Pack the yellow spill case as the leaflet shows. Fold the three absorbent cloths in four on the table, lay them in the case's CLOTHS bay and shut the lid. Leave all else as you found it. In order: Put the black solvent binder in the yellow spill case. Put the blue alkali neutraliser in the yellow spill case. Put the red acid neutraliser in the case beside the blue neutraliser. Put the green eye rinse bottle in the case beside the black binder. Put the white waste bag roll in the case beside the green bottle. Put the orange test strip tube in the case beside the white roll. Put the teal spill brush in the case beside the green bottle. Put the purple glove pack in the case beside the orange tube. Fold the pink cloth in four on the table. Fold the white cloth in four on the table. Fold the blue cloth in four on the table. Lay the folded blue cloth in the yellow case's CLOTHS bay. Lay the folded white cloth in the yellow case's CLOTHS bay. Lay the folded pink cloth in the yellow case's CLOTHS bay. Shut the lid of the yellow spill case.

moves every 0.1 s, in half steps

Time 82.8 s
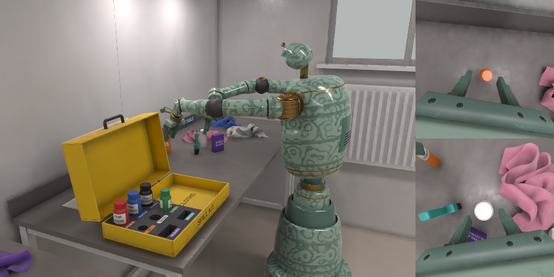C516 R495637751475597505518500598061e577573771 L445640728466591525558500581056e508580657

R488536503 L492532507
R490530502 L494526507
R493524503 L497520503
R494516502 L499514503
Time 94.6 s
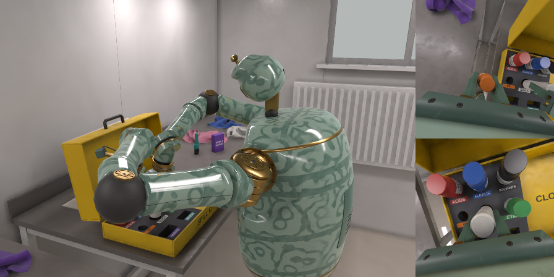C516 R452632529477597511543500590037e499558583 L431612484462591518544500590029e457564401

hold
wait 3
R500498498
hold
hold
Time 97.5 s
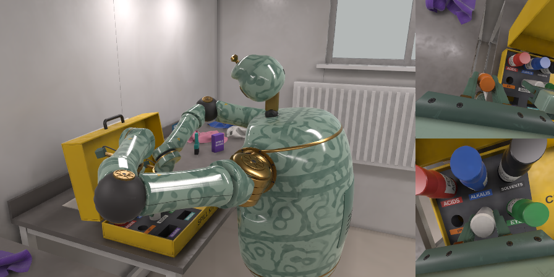C516 R452642529477597511543500590037e497564583 L431612484462591518544500590029e457564401

R500508500e498514500
R500510500
R502510500
R502498500
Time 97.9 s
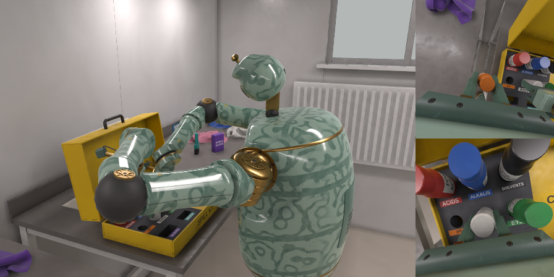C516 R451643529476596511543500590037e497566583 L432612484462591518544500590029e457563401

hold
hold
hold
hold
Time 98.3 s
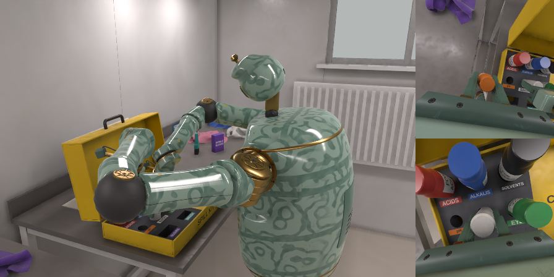C516 R452643529477597511543500590037e497566583 L431612484462591518544500590029e457563401

hold
R500500500500500500513
hold
hold
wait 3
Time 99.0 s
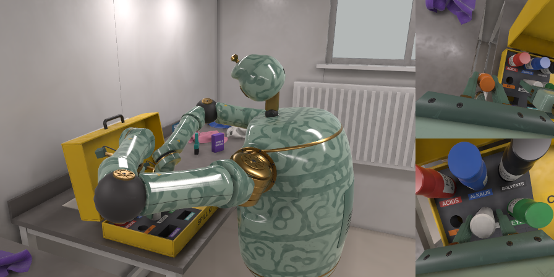C516 R451643529477597511543500590050e497566583 L431612484462591518544500590029e457563401

R504484499
R507468496
R513452495
R517440494
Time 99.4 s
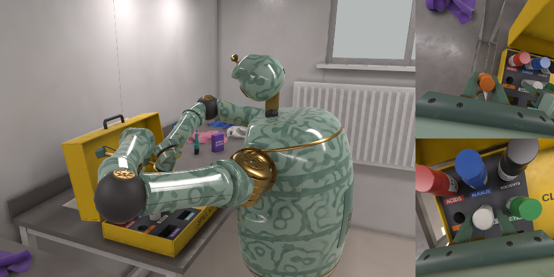C516 R453637528476597511543500590050e498562583 L431612484462591518544500590029e457563401

R517434494
R517436494
R513450495
R509470496
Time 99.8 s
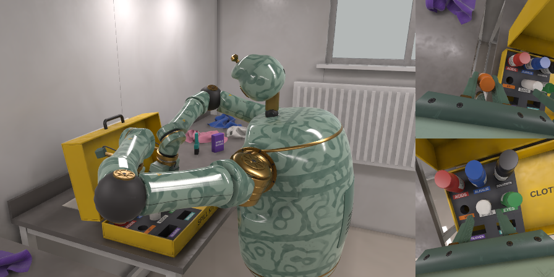C516 R456625527476597511543501590050e501553584 L431612484462591518544500590029e457563401

hold
R502496500
hold
hold
R510496514500500500503 L506502509
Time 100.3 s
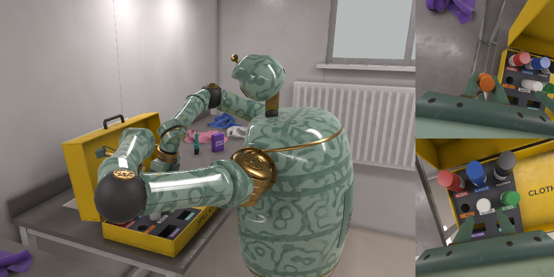C516 R456623527477597511543500590050e501552584 L431612484462591518544500590029e457563401

R520492530500500500507 L511506518
R529490549 L513510528
R535488559500500500504 L516512533
R541486566 L519514536
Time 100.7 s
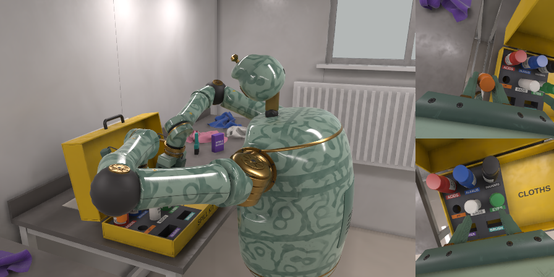C516 R462621536476597510543501590061e506550593 L434614489462591518544500590029e454562407

R544486569502500500505 L520514538
R544484569 L520514540
R544484569501500498504 L520514540
R544486571 L520516540
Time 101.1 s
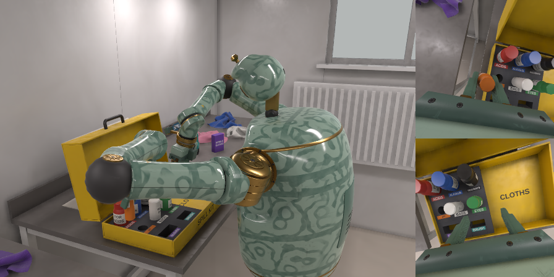C516 R471618551476597511543500591070e518547607 L438618498462591518544500590029e449561416

R544486571500502500505 L520516538500498500500
R543484572 L520514538
R542484570502500500505 L520514538
R542486568 L520518538
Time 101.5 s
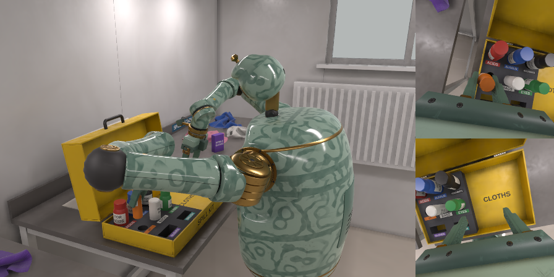C516 R481615567476596511543501590080e533546619 L442621506462591518543500590029e445560427

R538488561 L517522535
R527490543 L508532525
R515496521 L501538512
L497538503
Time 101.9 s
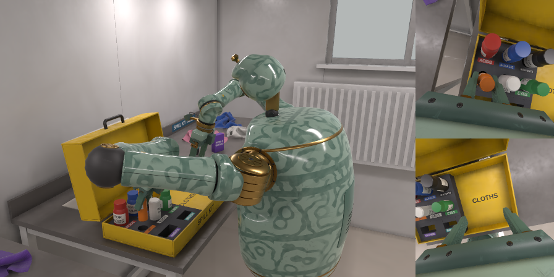C516 R487613576476597511543500590080e544547625 L444628512462591518543500590029e442563435

R500498500 L496530501
L498516500
hold
hold
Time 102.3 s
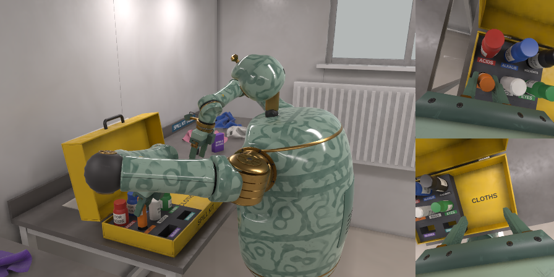C516 R487613576477597511543500590080e544547625 L444632512462591518543500590029e442566435

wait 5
L502500500
L502502501
L503506503
L500508502
